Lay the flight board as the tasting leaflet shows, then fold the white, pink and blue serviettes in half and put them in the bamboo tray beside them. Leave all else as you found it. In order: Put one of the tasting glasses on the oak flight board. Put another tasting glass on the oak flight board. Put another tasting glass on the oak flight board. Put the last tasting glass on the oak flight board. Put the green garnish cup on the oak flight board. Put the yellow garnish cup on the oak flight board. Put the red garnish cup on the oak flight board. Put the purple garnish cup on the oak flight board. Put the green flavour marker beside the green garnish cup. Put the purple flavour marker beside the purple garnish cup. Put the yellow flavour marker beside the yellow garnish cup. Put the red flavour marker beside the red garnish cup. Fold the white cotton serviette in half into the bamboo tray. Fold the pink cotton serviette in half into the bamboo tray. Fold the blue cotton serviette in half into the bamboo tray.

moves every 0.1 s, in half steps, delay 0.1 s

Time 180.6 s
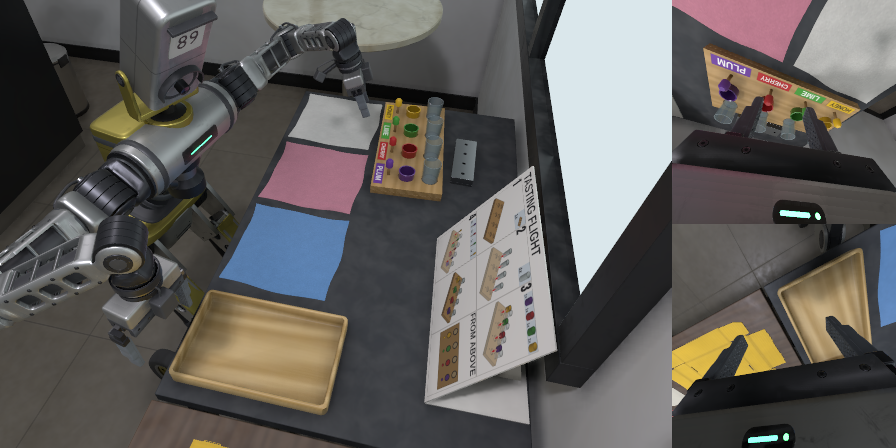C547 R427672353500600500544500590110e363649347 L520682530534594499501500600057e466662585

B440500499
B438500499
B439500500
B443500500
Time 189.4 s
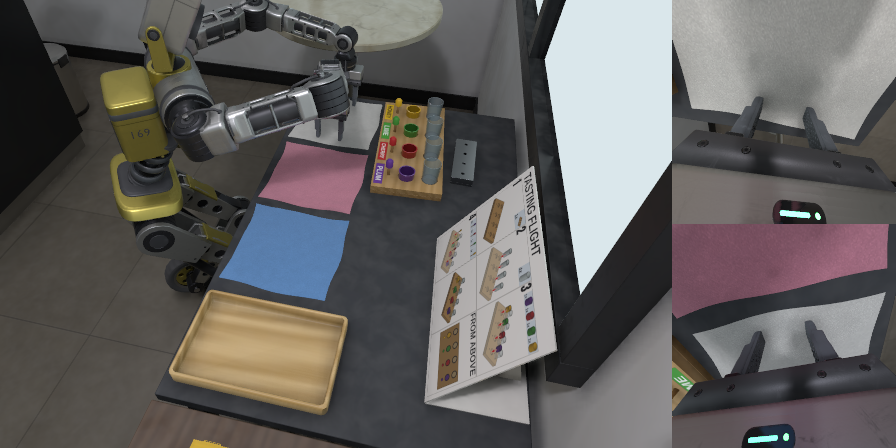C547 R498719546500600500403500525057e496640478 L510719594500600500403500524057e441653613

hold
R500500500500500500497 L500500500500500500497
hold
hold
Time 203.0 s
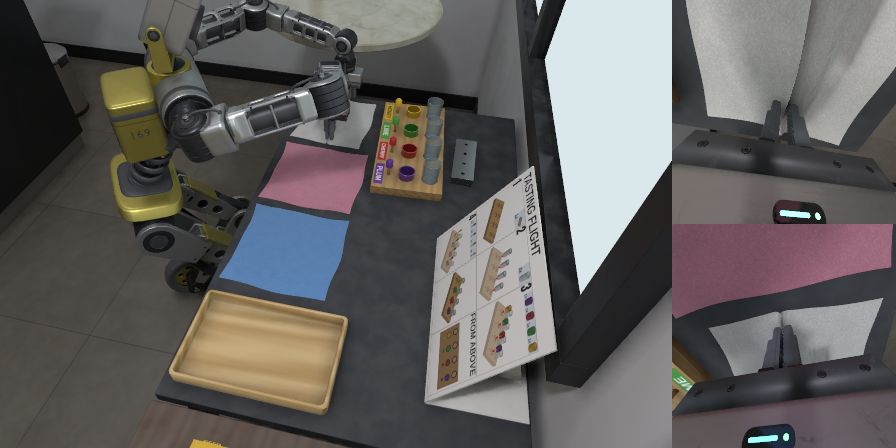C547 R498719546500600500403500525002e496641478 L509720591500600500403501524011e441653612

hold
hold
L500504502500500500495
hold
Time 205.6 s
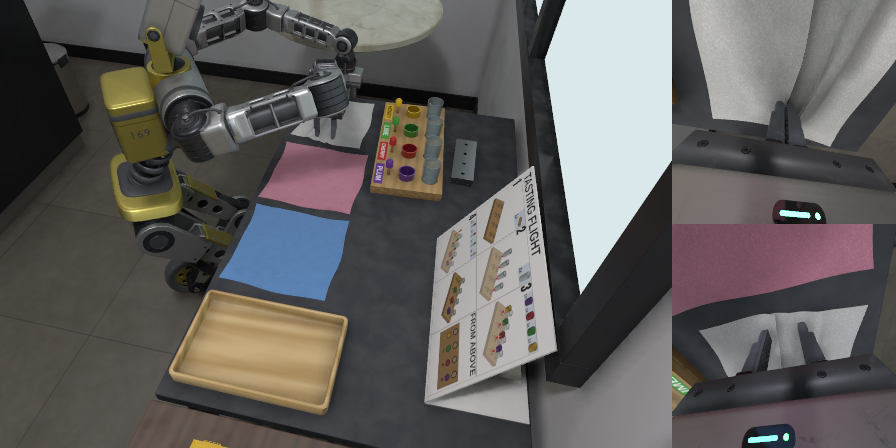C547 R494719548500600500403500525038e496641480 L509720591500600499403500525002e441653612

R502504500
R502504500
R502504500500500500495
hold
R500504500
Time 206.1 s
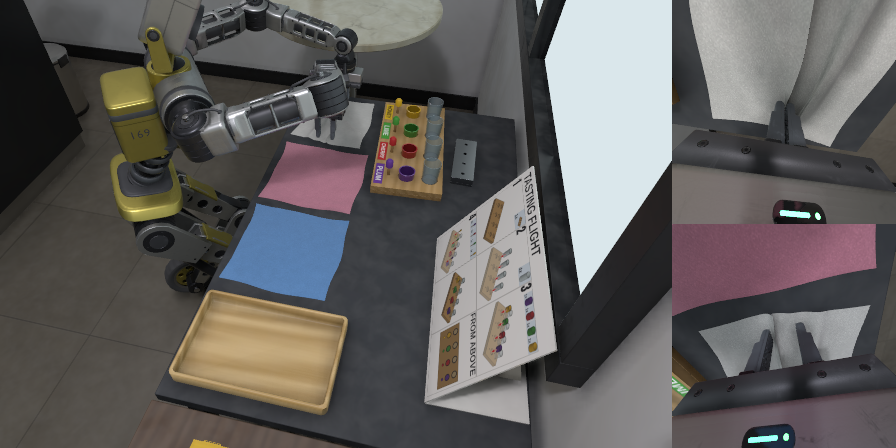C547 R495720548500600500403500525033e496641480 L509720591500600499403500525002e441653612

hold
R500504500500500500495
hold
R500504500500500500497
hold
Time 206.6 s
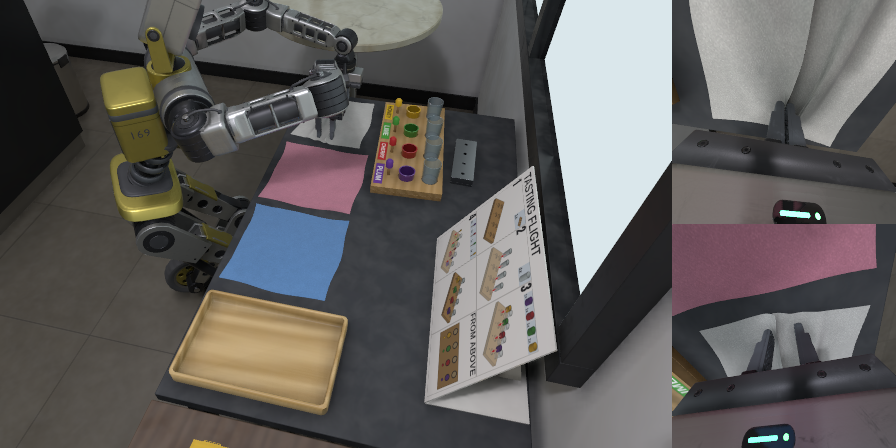C547 R495720548500600500403500525029e496641480 L509720591500600499403500525002e441653612

R500504500500500500496
hold
hold
hold
R500504500500500500495
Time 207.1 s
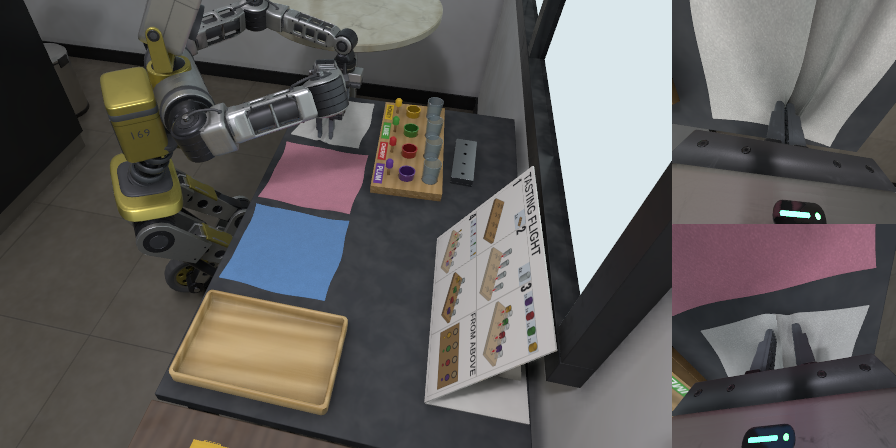C547 R495720548500600500403500525023e496641480 L509720591500600499403500525002e441653612

hold
hold
hold
R500504500500500500494
hold
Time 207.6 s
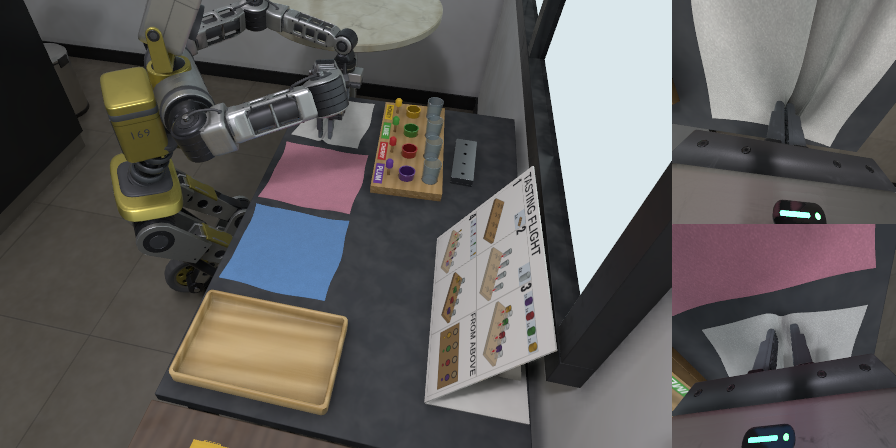C547 R495720548500600500403500525019e496641480 L509720591500600499403500525002e441653612

hold
hold
R502504498500500500495
Re500498502
hold
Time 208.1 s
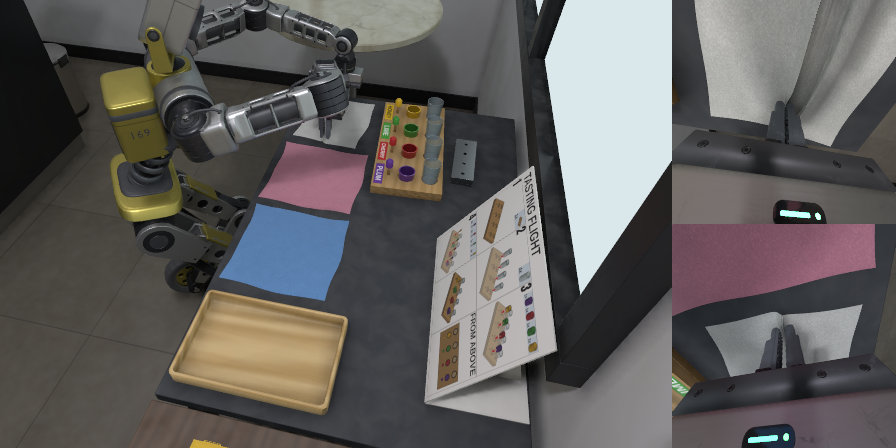C547 R495720548500600500403500525007e496641480 L509720591500600499403500525002e441653612

hold
R500506500500500500495
hold
hold
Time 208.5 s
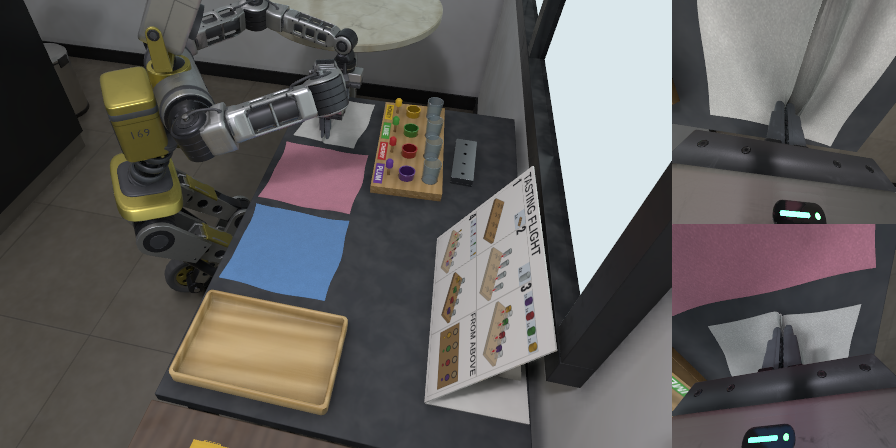C547 R495720548500600500403500525002e496640480 L509720591500600499403500525002e441653612

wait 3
R500498498 L500498502500502500500
R500492498500502500500 L500492502
R500486500 L500486500500502500500
R500484500500502500500 L500482500500504500500
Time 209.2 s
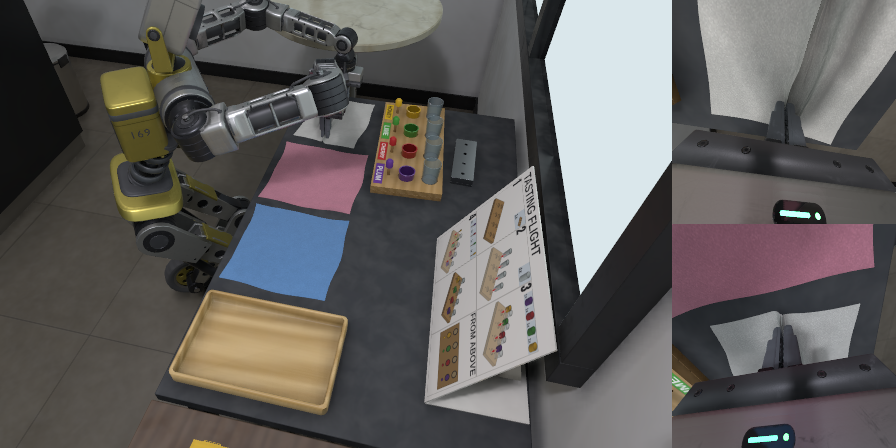C547 R495718548500600500404500526002e496640479 L509718591500600499403500525002e441652612

R500482500500504500500 L500482500
R500480500 L500480500500502500500
R500472500500504500500 L500472500500504500500
R498462500500506500500 L500462500500506500500
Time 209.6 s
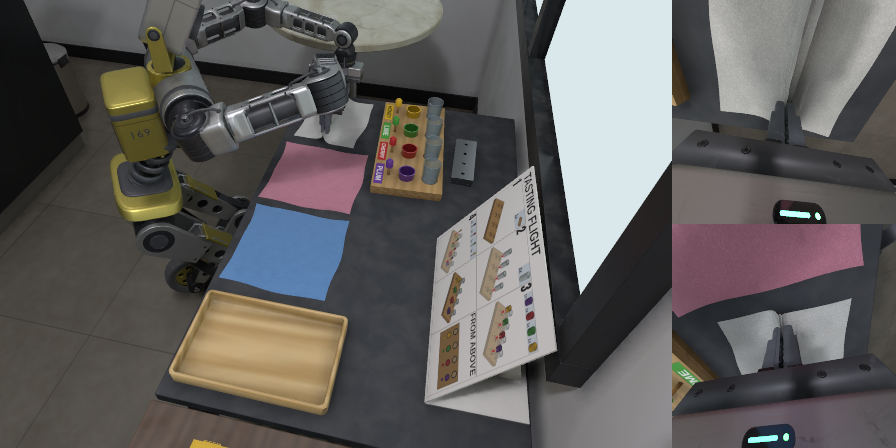C547 R495714548500600500404500528002e495638479 L509714591500600499404500528002e441651612

R498456500e492474497 L496456501
R496452501498502502500e490472498 L494452501502504500500
R494450501 L493450503
R494450501500500500500 L493450503500500500500
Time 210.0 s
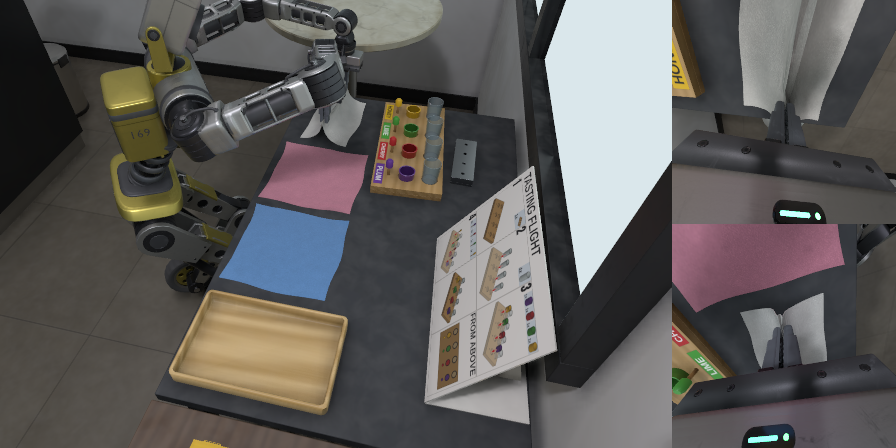C547 R494704548500600500405500531002e494633478 L508704591500600500405500531002e440646613

R494450501 L491450503
R494452501 L489450502500498500500
R494452501500498500500 L489452502
R494452501 L489452502500498500500
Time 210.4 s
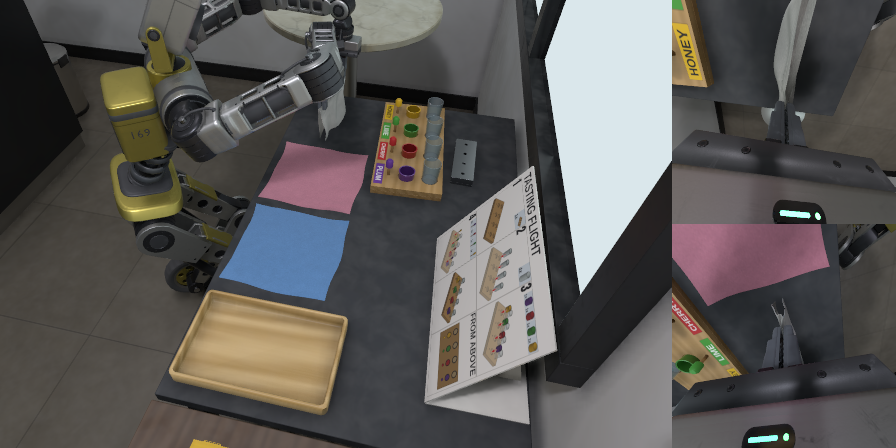C547 R493693548500600500405500531002e492628477 L506693592500600499405500530002e438641614

R494452501500498500500 L489452502e492472499
R492454501e488476500 L489454502500498500500e492472497
R494462501500498500500e488478502 L493462503
R496474501 L495474503
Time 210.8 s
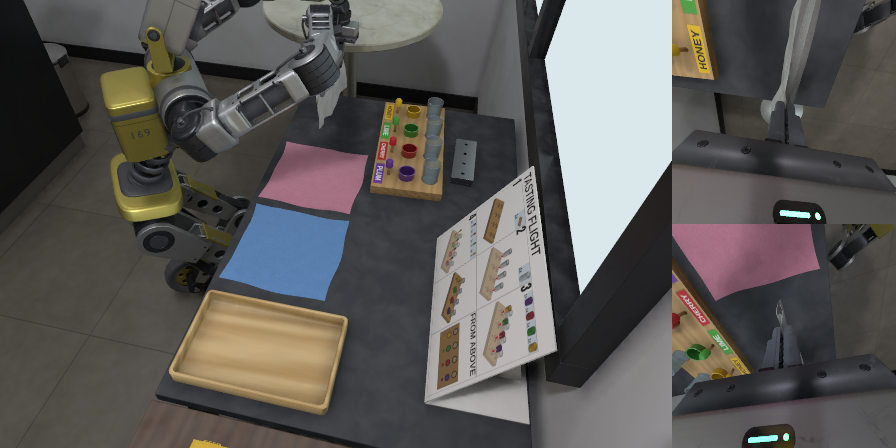C547 R491682548500600500404500529002e490624476 L504682592500600499404500529002e436636614

R498488502 L498486502
R500496500
hold
hold
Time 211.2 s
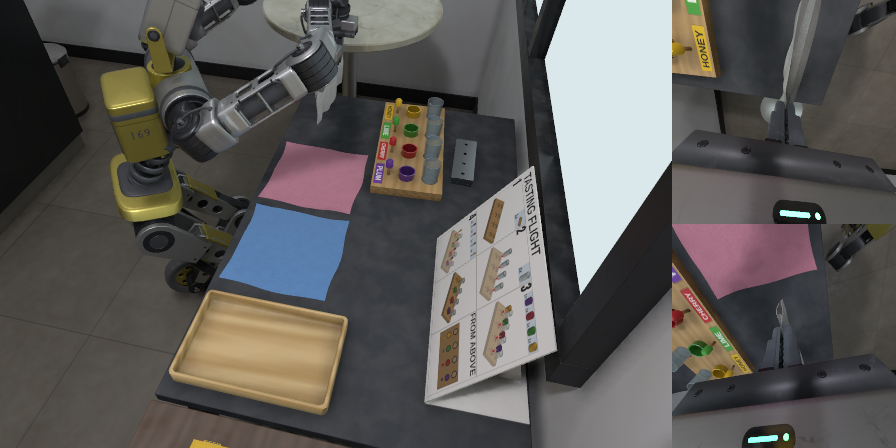C547 R491680548500600500404500529002e489622476 L504679592500600499404500529002e435634614

hold
hold
hold
hold
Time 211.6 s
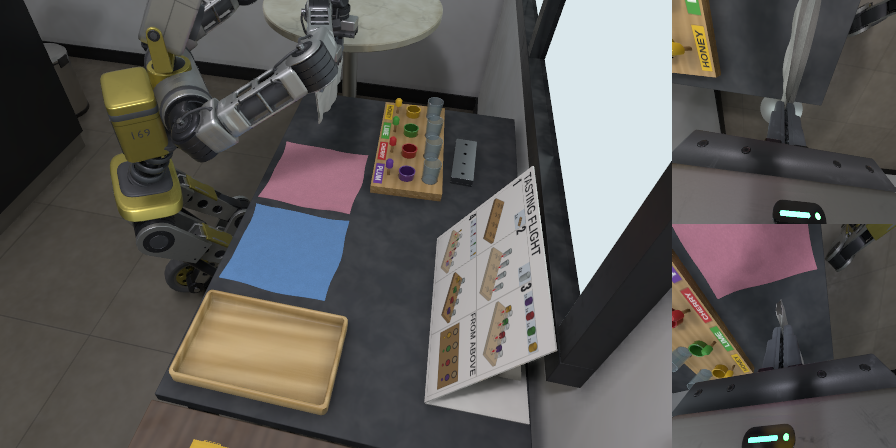C547 R491680548500600500404500529002e489622476 L504680592500600499404500529002e435634614

hold
hold
hold
hold
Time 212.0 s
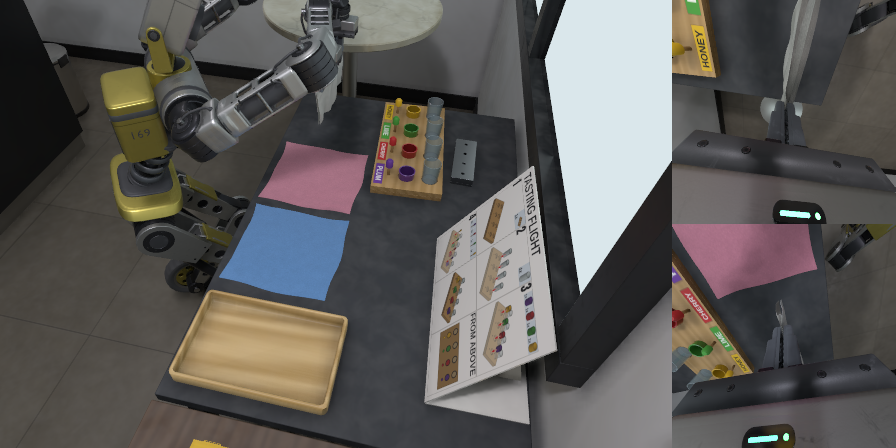C547 R491680548500600500404500529002e489622476 L504680592500600499404500529002e435634613

hold
hold
hold
B494500500
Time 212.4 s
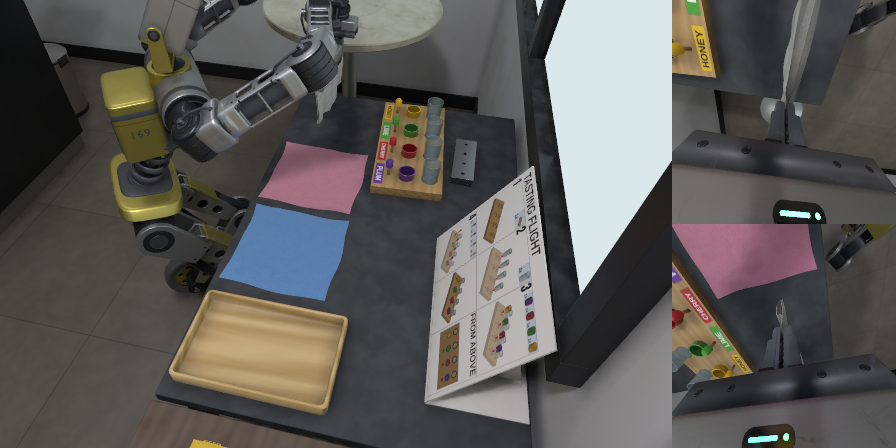C547 R491680548500600500404500529002e489622476 L504680592500600499404500529002e435634613

B482500500
B467500500
B455500500
B447500501
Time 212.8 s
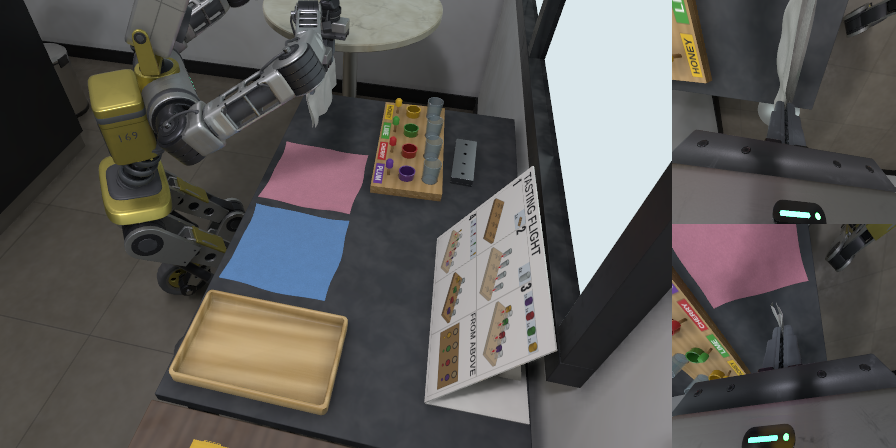C547 R479680543500600500404500529002e477622471 L492680587500600499404500529002e423634608

B445500501
B448500500
B455500500
B467500500
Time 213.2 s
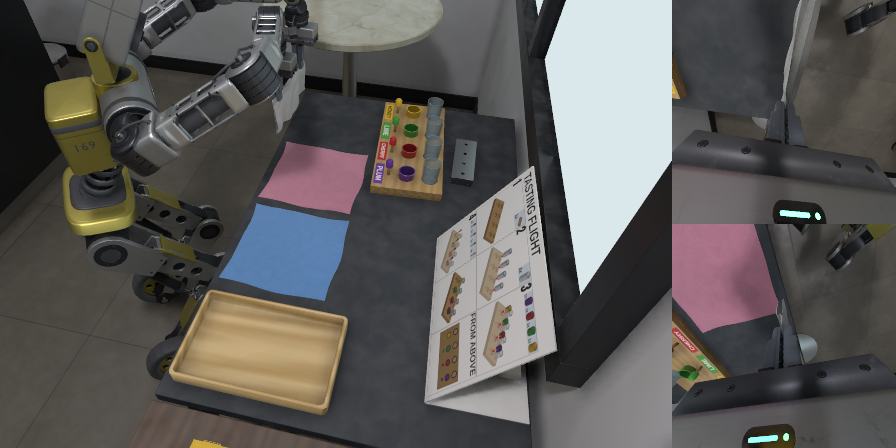C547 R459680535500600500404500529002e460622464 L472679579500600499404501529002e406634601

B482500500
B495500499
B501500494
B502500486
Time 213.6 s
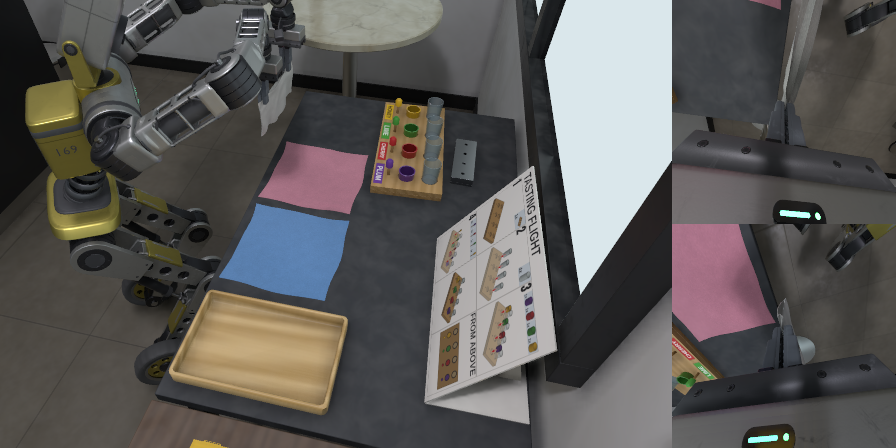C547 R453680532500600500404500529002e451622460 L466680576500600499404501529002e397634597

B501500478
L500500498 B500500471
R500500498 B499500464
B499500458
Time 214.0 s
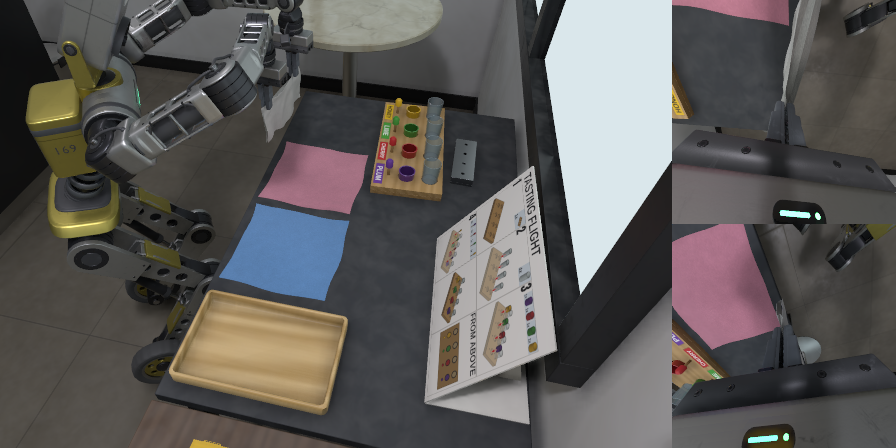C547 R456680525500600500407500536002e449622454 L472680568500600499407500536002e404634595

L500500498 B499500452
B500500445
B500500439
B500500435
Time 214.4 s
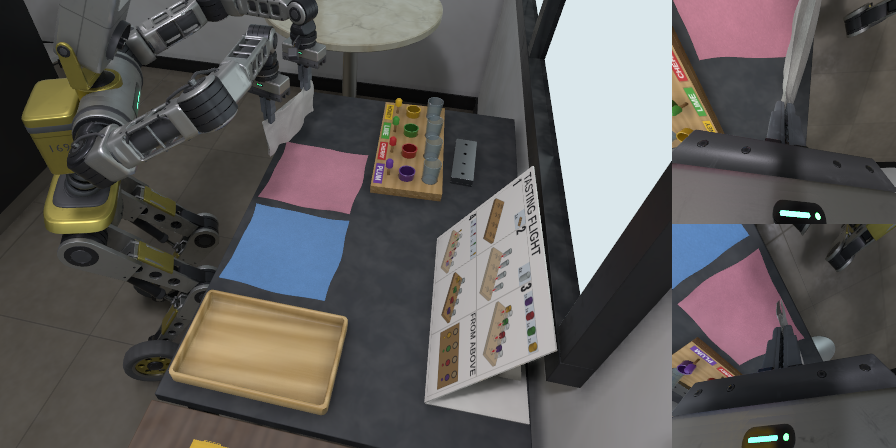C547 R459680506500600500415500553002e439622436 L483680544500600499415500553002e423634583

B500500431
B500500427
R500500498 B500500424
L500500498 B500500422
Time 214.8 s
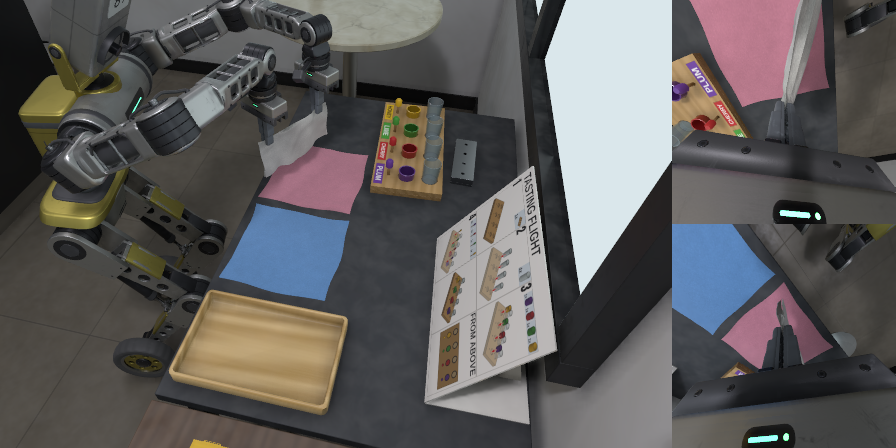C547 R459680485500600500427500568002e428622423 L490680519500600499427500568002e436634570

B500500420
B500500419
B500500418
B500500419
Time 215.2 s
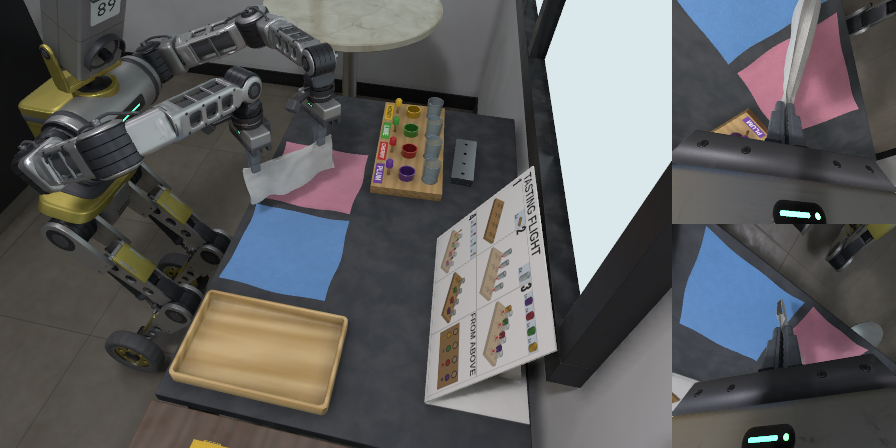C547 R452680456500600500449500586002e402622404 L491680479500600499449500586002e455634541

B500500420
B500500422
B500500425
B500500428
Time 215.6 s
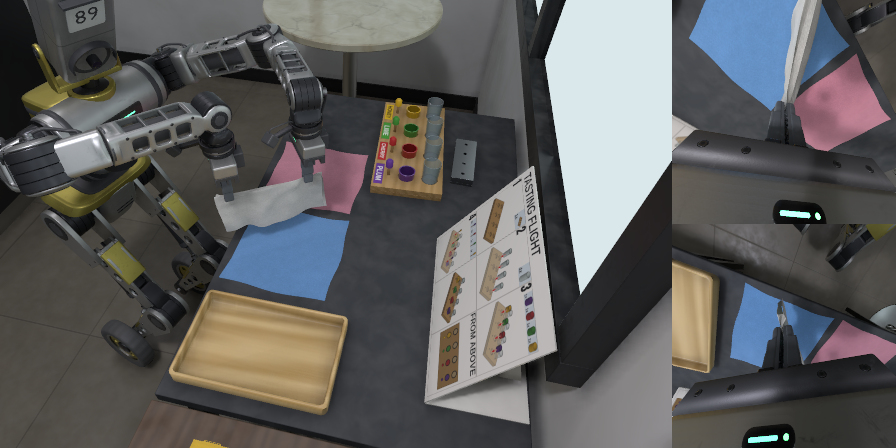C547 R439680434500600500471500596002e378622395 L483680447499600500471500596002e462634516

B500500432
B500500436
B500500441
L502500502 B500500447
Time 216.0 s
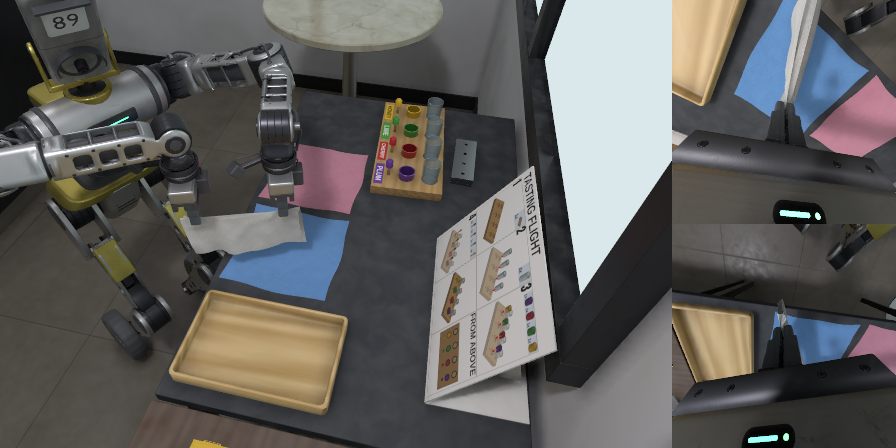C547 R427680419500600500489500599002e362622393 L472680425499600500488500599002e464634498

R500500502 B500500453
B500500460
B500500466
B500500473
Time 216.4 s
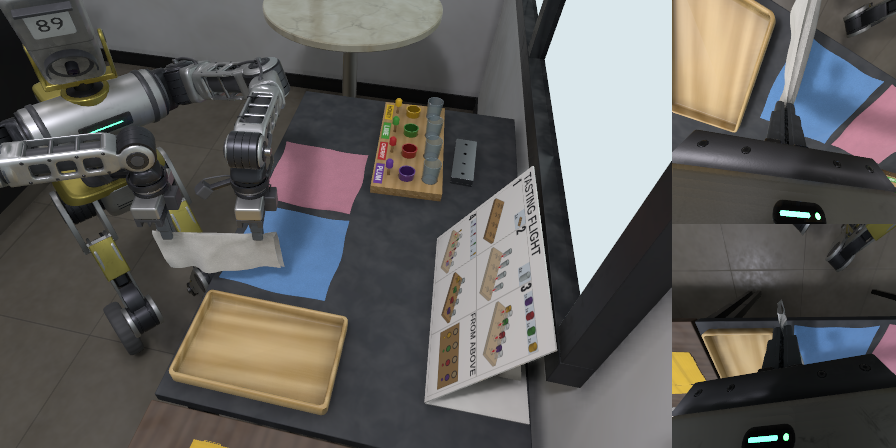C547 R414680410500600500504500600002e344622393 L460680408499600500504500600002e463634480

L502500500 B500500481
R502500500 B500500488
L502500502 B501500495
L502500502 B508500500
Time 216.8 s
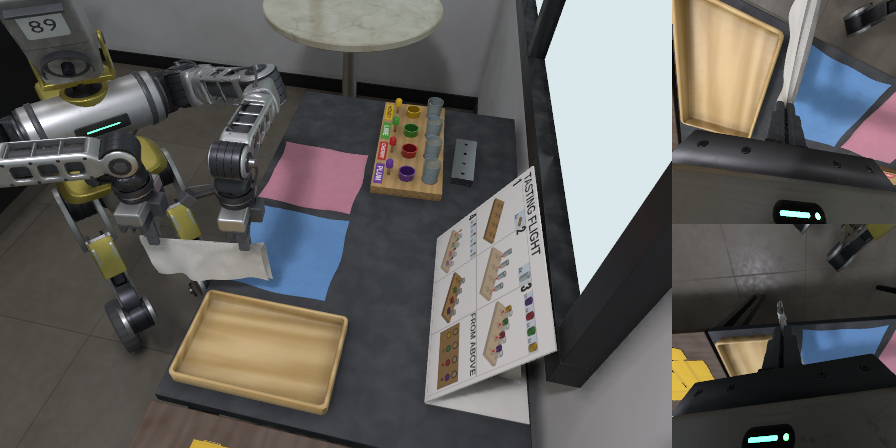C547 R411680407500600500508500600002e340622393 L456680404499600500508500600002e463634475

B522500501
B537500500
B548500500
B554500500
